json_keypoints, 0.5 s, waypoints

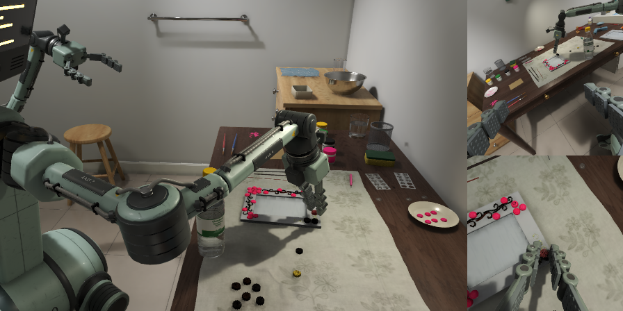R 487 -620 51, 40 -9 -91, -22 -97 0, 15. L 448 32 268, 19 -91 -37, -98 -16 -10, 116. Camera -218 -876 517, 74 51 -43, 57 -82 1
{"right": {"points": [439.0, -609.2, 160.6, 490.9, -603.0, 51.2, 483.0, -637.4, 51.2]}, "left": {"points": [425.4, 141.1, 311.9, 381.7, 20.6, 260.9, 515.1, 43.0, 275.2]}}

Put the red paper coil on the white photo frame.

{"right": {"points": [448.9, -610.3, 151.9, 500.5, -604.8, 42.4, 493.0, -637.8, 42.4]}, "left": {"points": [425.5, 141.0, 311.8, 381.8, 20.5, 260.8, 515.2, 42.9, 275.1]}}
